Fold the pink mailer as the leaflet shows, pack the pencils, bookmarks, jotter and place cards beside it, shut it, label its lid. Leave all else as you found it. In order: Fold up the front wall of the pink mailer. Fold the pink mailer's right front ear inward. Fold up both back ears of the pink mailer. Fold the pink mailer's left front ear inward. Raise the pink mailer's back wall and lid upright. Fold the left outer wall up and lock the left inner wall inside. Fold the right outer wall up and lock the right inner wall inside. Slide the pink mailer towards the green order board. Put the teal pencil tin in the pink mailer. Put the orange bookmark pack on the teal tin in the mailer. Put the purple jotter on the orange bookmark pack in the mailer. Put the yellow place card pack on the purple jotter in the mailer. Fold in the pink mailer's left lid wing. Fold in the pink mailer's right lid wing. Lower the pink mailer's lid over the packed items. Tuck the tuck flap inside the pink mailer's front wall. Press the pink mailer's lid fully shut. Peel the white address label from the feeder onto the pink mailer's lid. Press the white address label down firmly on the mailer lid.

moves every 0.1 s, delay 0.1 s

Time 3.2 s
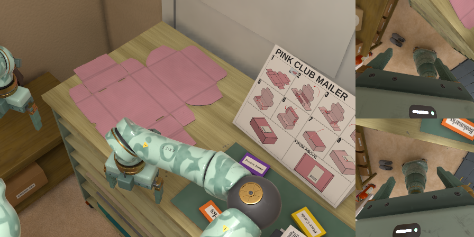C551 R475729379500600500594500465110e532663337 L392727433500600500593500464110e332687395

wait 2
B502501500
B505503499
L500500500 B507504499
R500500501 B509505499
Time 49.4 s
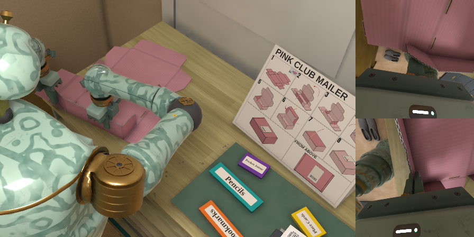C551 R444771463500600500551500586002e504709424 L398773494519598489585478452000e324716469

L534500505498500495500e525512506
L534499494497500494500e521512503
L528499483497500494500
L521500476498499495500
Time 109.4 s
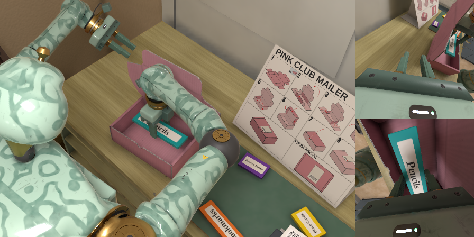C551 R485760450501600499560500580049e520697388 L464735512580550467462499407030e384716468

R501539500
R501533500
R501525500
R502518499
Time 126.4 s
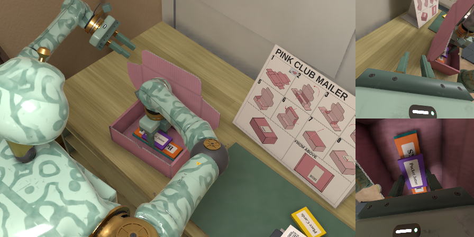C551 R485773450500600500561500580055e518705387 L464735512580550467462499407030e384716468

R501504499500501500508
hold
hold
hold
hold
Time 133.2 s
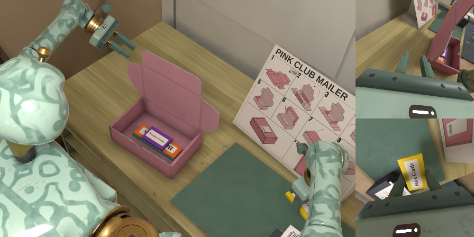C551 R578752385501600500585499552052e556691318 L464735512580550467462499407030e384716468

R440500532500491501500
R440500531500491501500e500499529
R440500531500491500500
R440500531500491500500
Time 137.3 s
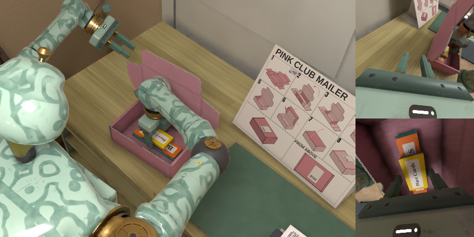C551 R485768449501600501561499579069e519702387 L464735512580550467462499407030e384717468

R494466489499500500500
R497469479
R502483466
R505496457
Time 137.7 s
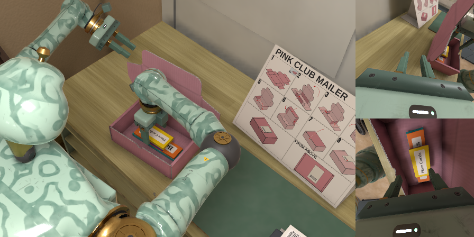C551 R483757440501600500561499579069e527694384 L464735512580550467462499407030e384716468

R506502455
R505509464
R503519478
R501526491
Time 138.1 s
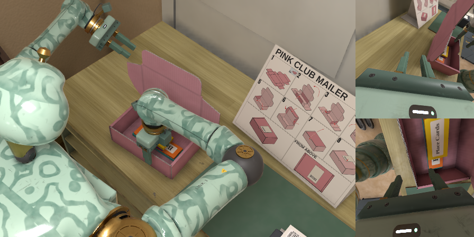C551 R485761425501600500561499579069e536696375 L464735512580550467462499407030e384716468

R500528497
R500521499
R500509499
hold
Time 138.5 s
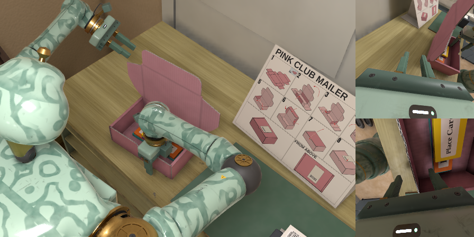C551 R485769425500600500561500579069e535702374 L464735512580550467462499407030e384717468

hold
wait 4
R501499500500500500460
R501499500500500501460
R500499499501500501460
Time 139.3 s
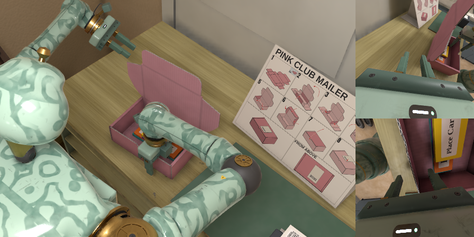C551 R486769425500600500561500580036e535702374 L464735512580550467462499407030e384716468

R499500499500500500470
hold
hold
hold
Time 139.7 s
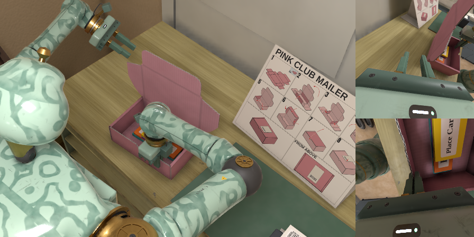C551 R486769425499600500561500579002e535702374 L464735512580550467462499407030e384716468

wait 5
L509499492501500499534
L518499483501501499500
L515499477
L507499473500501500500
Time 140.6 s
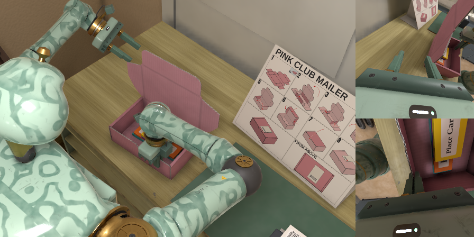C551 R485769425499600500561500579002e535702374 L469735507580550467461501408064e383720466

L498500469500504500500
L494499466500507500500
L501499464499510500500
L511501463499512500500
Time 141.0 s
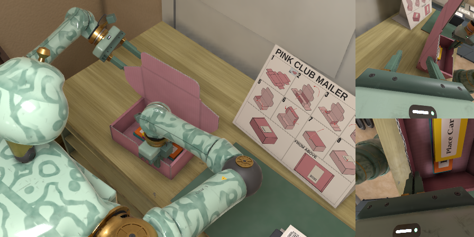C551 R486769425499600500562501579002e536702373 L468735495578550462456501410064e377724463

L522501467499513500500
L527500474499512500500
L528500479500508500500
L524500486500503500500
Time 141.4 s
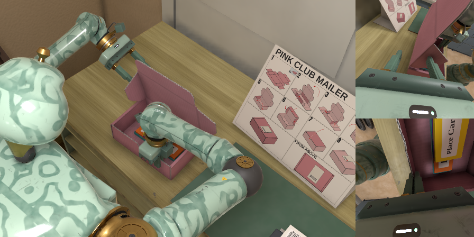C551 R486769425500600499562500578002e535701374 L477735482569550448440500420064e386724464

L514499494500501500500
hold
hold
hold
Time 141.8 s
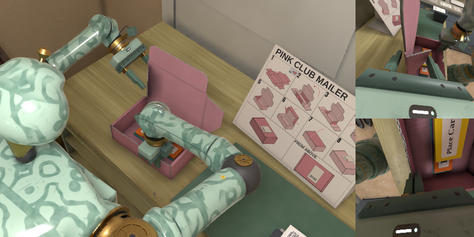C551 R486769425501600499562500579002e535701375 L481735479568550447438501421064e389724463

hold
L500499500500500500460
L500499500500500500460
L500500499500499500460
L500500499500499500490
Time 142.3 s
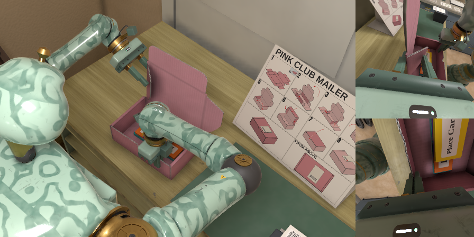C551 R486769425501600499561500579002e535701375 L481735479568550447438501421025e389724463

L500500500500500500490
R499500500501499501500 L501499500500500500493
L501499500500500500492
hold
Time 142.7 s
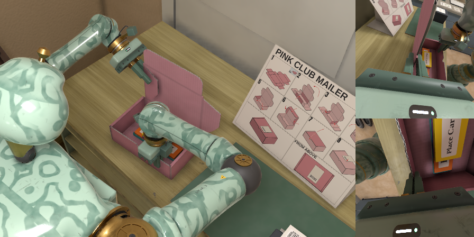C551 R486769425501600500561500579002e535701374 L481735479568550446438500422008e390724464

L501500500
hold
hold
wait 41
R499500499501499501540
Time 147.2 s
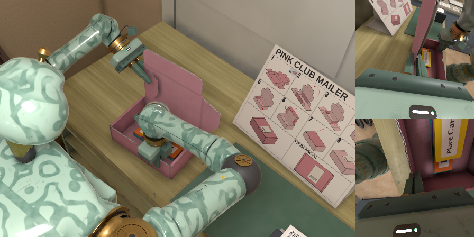C551 R486769425501600500561500579002e535701374 L481735479567550445437500422007e390724464

R499500499501499501540
R500500500500500501540
R501500500500500500522
hold
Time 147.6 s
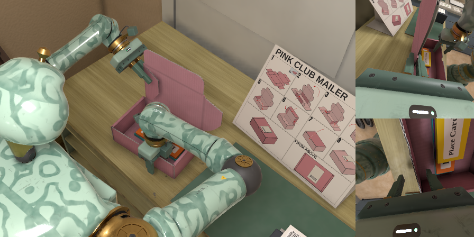C551 R486769425500600500561500580064e535702374 L482735479568550446438500421007e390724464

hold
R500492499
R499479499
R503469498501500502500
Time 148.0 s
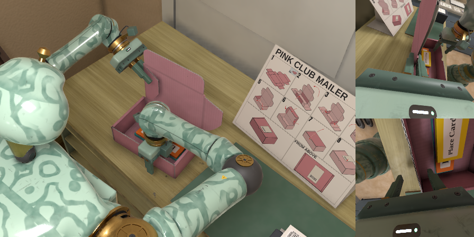C551 R486765425500600500560500580064e536699374 L482735479568550447438500421007e389724463

R509466496503500505500
R519469491507500510500
R531477485512501517500
R540482481515501521500
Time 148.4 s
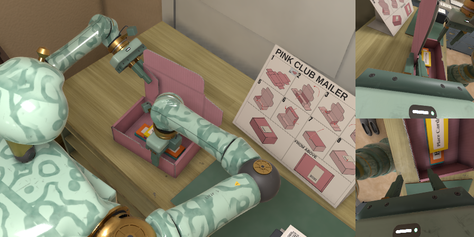C551 R494752421485598511561500579064e547696358 L481735479568550447438500421007e389724463

R543483480516500521500
R542482485517501521500
R542482495517504520500
R542483508517507519500
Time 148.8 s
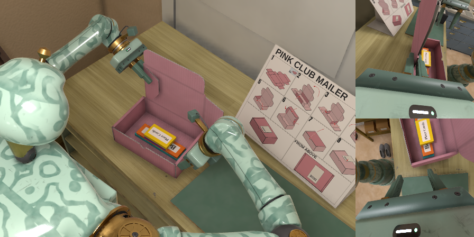C551 R512744415457583535563499578064e555701326 L482735479568550447438500421007e389724463

R542484521517510518500
R542485530517513516500
R542486535516513515500
R539489538512511512500
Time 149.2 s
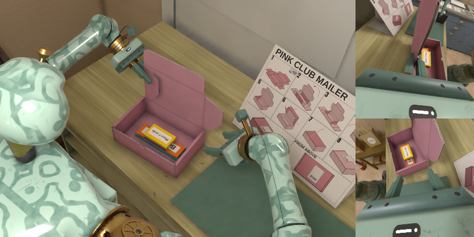C551 R531737426447559561575499566064e553707321 L482735479568550447438500421007e389724463

R535493542508507508500
R525496543504504504500
R513499541
R497500531
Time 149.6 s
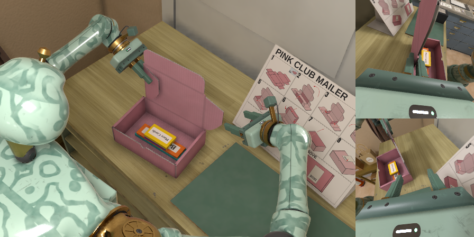C551 R543735444447550569580500561064e550711338 L482735479568550447438500421007e389724463

R481500519
R471500504500499500500
R464500490500496500500
R460501489500493500500e502501491
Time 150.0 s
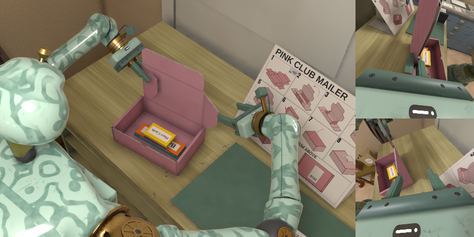C551 R533735446446550567578500563064e550712338 L481735480569550447439500421007e389724464

R460501495500490500500
R461500504500488500500 L501499498
R464500513500488501500
R469500519500490500500
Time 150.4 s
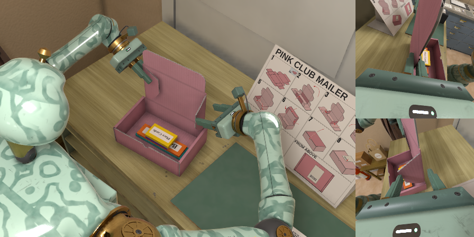C551 R517735448435550558566500575064e548713344 L481735479568550447438500421007e389724464

R477499521500494500500
R486499516500497500500
R494500507
hold
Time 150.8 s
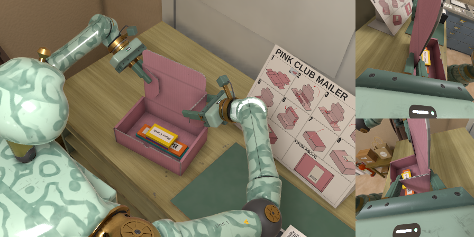C551 R510735454432550553561500579064e545713353 L481735480568550447439500421007e389724464

R500500499500500500497
R499499499500500500490
R499499500500501500490
hold
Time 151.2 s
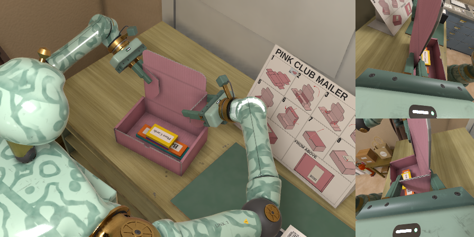C551 R510735454432550553562500579063e545713353 L481735479568550447439500421007e389724464

hold
R499500499500499500490
hold
R500500500500500500500
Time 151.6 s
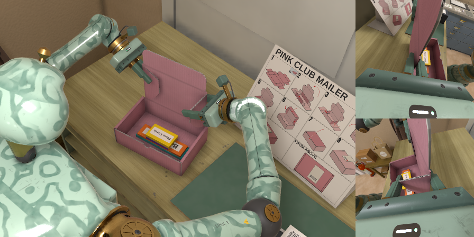C551 R510736454432550553561500579063e545713353 L481735479568550447439500421007e389724464

hold
hold
R499499500500500500513
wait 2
R500500499
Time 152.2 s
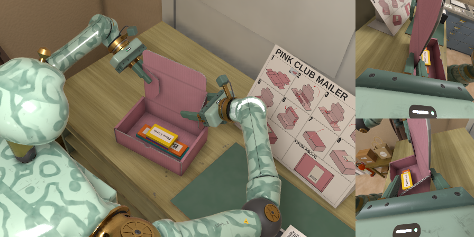C551 R510735454432550553561500579076e545713353 L482735479568550447439500421007e389724464

R502500498
R509499493500498500500
R518499488500496500500
R527499483500495500500
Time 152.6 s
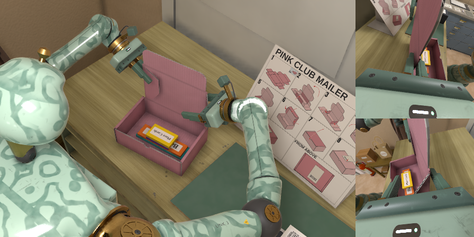C551 R513735452431550552560500580076e545712352 L482735479568550447439500421007e389724464

R533500480500495500500
R535500482500499500500e507493489
R535499486500505500500e508493485
R531499490500509500500
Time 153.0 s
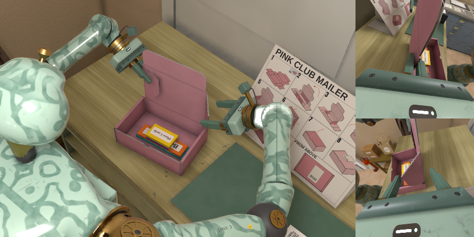C551 R528736445429550550557500582076e548710347 L482735479568550447439500421007e389724464

R526500494500510500500
R515500498500507500500
hold
hold
